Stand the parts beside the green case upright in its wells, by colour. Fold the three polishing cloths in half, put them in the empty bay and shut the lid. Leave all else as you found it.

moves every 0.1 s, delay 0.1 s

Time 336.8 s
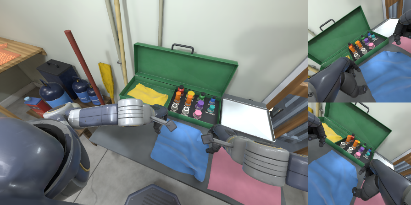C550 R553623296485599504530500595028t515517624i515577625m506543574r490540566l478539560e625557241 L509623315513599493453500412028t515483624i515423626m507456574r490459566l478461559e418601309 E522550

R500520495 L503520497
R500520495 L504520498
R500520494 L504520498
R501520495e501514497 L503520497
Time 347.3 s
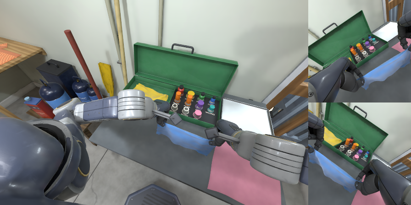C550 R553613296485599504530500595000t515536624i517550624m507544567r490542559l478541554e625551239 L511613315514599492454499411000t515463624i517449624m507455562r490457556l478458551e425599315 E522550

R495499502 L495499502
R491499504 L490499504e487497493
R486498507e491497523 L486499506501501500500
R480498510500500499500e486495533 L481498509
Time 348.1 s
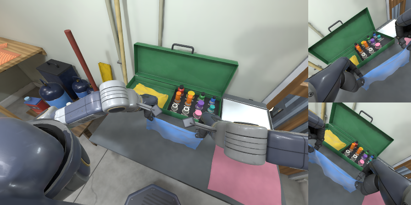C550 R539612304487599504529500596000t515536623i517550624m507544567r490542559l478541554e615550261 L496612322512599492452499412000t516463624i517449624m507455562r490457556l478458551e409600302 E522550

R477497512500499500500e478498526 L477497512501501500500
R476497512e479497524 L477497511
R476498512501499499500e478499523 L476497511500501501500e484498479
R477498512e478500521 L476497511500501501500e486497480
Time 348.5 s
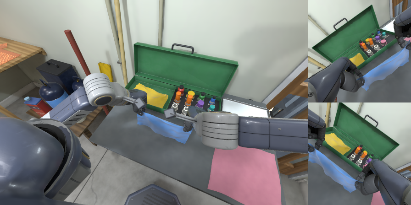C550 R529611310487599504527500596000t515536623i517550624m507544567r490542559l478541554e605549273 L486611328512599493451499413000t516463624i517449624m507455562r490457556l478458551e401600292 E522550

R477497512500499499500e478500519 L477497512e489499481
R477497512e478501517 L477498512501501501500e491500482
R477498513500499500500e477501516 L477498512
R478499514e479501514 L478498513
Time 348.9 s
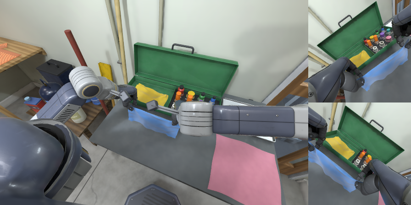C550 R518610316488599503526500596000t515536623i517550624m507544567r490542559l478541554e595550281 L475610334511599493450500413000t516463624i517449624m507455562r490457556l478458551e397600283 E522550

R480499514500499500500 L479499514500501500500
R481499515500499499500 L480499515
R481500517501499499500 L481500516501501501500
R482501518501498500500 L482501518
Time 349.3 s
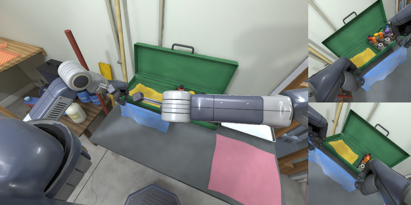C550 R509611324490599503525500597000t515536623i517550624m507544567r490542559l478541554e586551286 L466610341510599494449500414000t516463624i517449624m507455562r490457556l478458551e396600279 E522550

R483501518e484501507 L483501519501501501500
R485501519500499500500 L485501519
R487502520t501504499 L488502519501501500500e499495505
R491503520500499500500 L492503520501501500500
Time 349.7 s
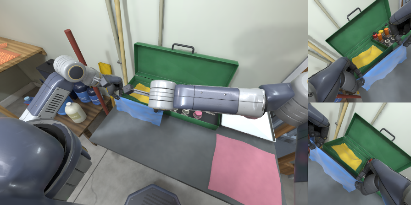C550 R502611333490599502523500597000t515536624i517550624m507544567r490542559l478541554e578552289 L459611350510599494447500415000t516463624i517449624m507455562r490457556l478458551e395598280 E522550

R496504520 L496504520500501501500
R501504521 L501504521
R505505522501500500500 L505505522
R508506522e498503501 L507506522
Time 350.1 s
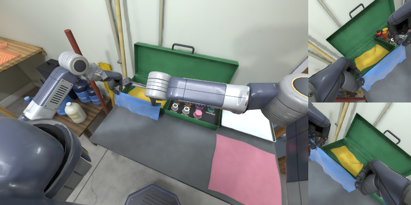C550 R502614343490599502522500597000t515536624i517550624m507544567r490542559l478541554e576555290 L459614360509599494446499416000t516463624i517449624m507455562r490457556l478458551e397597287 E522550

R510506522 L509506522
R511506522 L510507522
R511508522 L511507523
R511508522 L510508522e509496517
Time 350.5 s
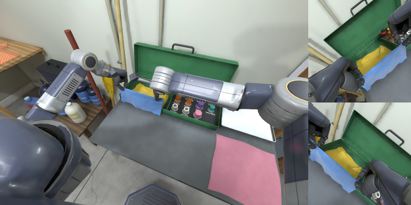C550 R506617354490599502522500597000t515536624i517550624m507544567r490542559l478541554e576557290 L463617371509599493446499416000t516463624i517449624m507455562r490457556l478458551e401596295 E522550

R510508522 L510509522e509496516
R510510521 L510509521e511498516
R510510521 L510510521e512499516
R510509522 L510510522e512498516
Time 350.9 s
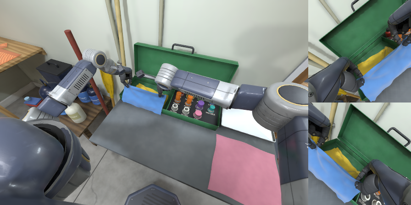C550 R510622363490599502522500598000t515536624i517550624m507544567r490542559l478541554e575560291 L466621380509599494446499416000t516463624i517449624m507455562r490457556l478458551e404595300 E522550

R510510521 L510510521
R510511520 L510510520
R510512520 L509510520
R509513519e487508503 L508513519
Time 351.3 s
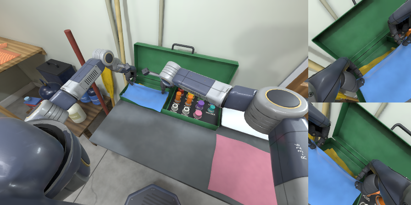C550 R515627374490599502522500598000t515536624i517550624m507544567r490542559l478541554e571565292 L471627391509599493446499416000t516463624i517449624m507455562r490457556l478458551e412594309 E522550

R508515517t501505499i501496499 L508515517
R507518515t501507498i501495498m500500499r500500499l501500499 L507518515
R507519513t501508498i501493498m500501498r500501498l500501498 L507519513
R506517510t501509497i501492497m500500497 L506516511
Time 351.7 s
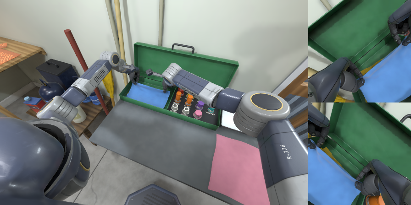C550 R518635381490599502522500598000t515536624i517550625m507544566r490542558l478541553e565570292 L474635399509599493446499416000t516463624i517449624m507455562r490457556l478458551e418595313 E522550

R505513507t501510497m500501498r500501498 L504513508501500500500
R503508504t501507498i501495498m500500498 L503509504
R502504502t501504499i501498499m499500500 L502504502
Rm500499502r500499501l501500501 L501501500
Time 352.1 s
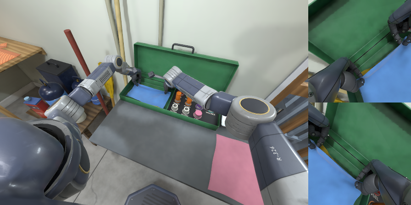C550 R519640384490599502522500597000t515536624i517550625m506545563r490543557l478541552e562573292 L475640402509599494446500416000t516463624i517449624m507455562r490457556l478458551e421596314 E522550

Ri500497499r500499502l501499502
Rm500500502
hold
Rm500500501r500500501
hold
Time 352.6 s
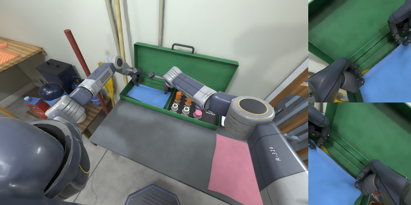C550 R519640385490599502522500597000t515535624i517550625m506544567r490542559l479540554e562573292 L475640402509599494446500416000t516463624i517449624m507455562r490457556l478458551e421596314 E522550

Rm500500501
hold
R501499498 L501498498
R502499497 L502498498
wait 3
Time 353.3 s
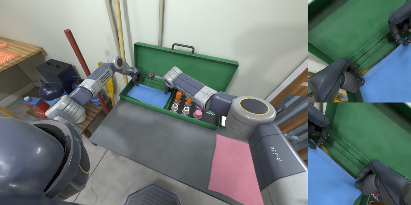C550 R519640384490599502522500597000t515535624i517550625m506544567r490542559l479540554e563573292 L476640402509599494446500416000t516463624i517449624m507455562r490457556l478458551e421596314 E522550

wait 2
Rt501501500i500502500m500499502r500499501l500500502 Lt500496499i500502499m500500502r500501502l500501501
Rt501495500i499511501m500499505r500498503 Lt500504500i499491501m500502507r500501504l501501503
Rt500490501i498517501m500500506r500499503l501498503 Lt499510501i498484501m499501508r500502508l501503506
Ri498515500m500500502l501498503 Lt499512501i498484501l501502507
Ri499509500m500500502r500500502l500499503 Lt500508501
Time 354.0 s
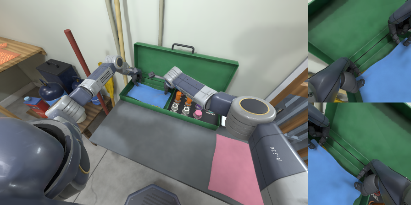C550 R519640384490599502522500597009t515529624i516563626m506544572r490541562l479539556e563573292 L476640402509599494446500416007t515469624i516438625m506456570r490459562l479461556e421596314 E522550

Rm500500502r500500502l500500502 Lm500500502r500500502
Rr500500502 Li500499500m500500502r500500502l500500501
Rr500500502l500500501 Lm500500502
Lm500500502
hold
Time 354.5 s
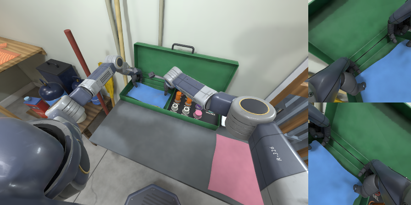C550 R519640384490599502522500597016t515525625i515568626m506544574r490540566l478539559e563573292 L476640402509599494446500416016t515475625i515431625m506456574r490460566l479461559e421596314 E522550

hold
Lm500500501
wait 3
Re497509499
Re498515497
Re497516497
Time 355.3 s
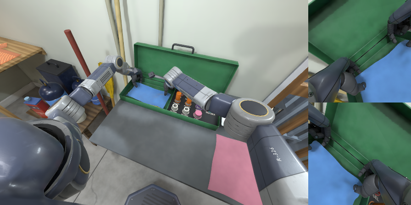C550 R519640384490599502522500597016t515525625i515568626m506544574r490540566l478539559e563577291 L476640402509599494446500416016t515475625i515431625m506456574r490460566l479461559e421596314 E522550

Re496515497
R500499498e495514497
Re494514497
Re493514496
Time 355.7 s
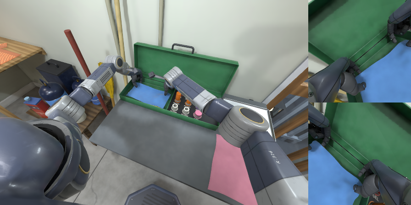C550 R519640384490599502522500597016t515525625i515568626m506544574r490540566l478539559e562583290 L476640402509599494446500416016t515475625i515431625m506456574r490460566l479461559e421596314 E522550

R501497499 L501497499
R502495501 L502494501
R502488503 L502488502
R501480501 L502480502e500488507
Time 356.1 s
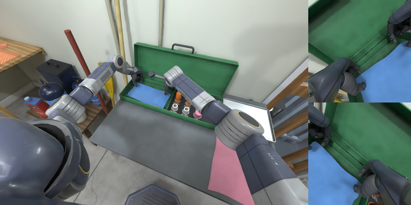C550 R520638385490599502522500597016t515525625i515568626m506544574r490540566l478539559e560584290 L476638403509599494446500416016t515475625i515431625m506456574r490460566l479461559e421595315 E522550

R501472497 L501472498e496485506
R501464492 L499464493e493485503
R500463483 L499462484e489488499
R501466474 L500466475e485492493
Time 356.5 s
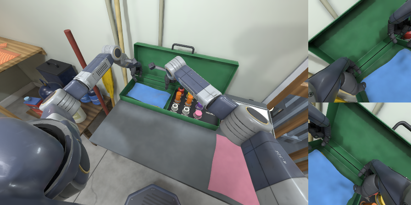C550 R520623382490599503522500597016t515525625i515568626m506544574r490540566l478539559e566579290 L476623400509599495446500416016t515475625i515431625m506456574r490460566l479461559e417588316 E522550

R503470468e522502495 L500470469
R504473465e521503494 L500472466
R506478464 L504476465
R511482465 L510481466
